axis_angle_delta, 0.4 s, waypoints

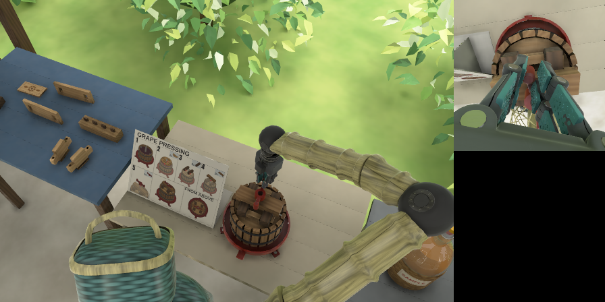R 623 -232 1050, 0 2 -100, -67 -74 -1, 18. Base. Camera -108 -192 2207, 58 8 -81, 14 -99 0

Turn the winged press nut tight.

position: -7.2 -3.3 -0.1; rotation: -0.04 -0.04 1.00 11.7; gripper: 1.6
base: 0.0 0.0 0.0
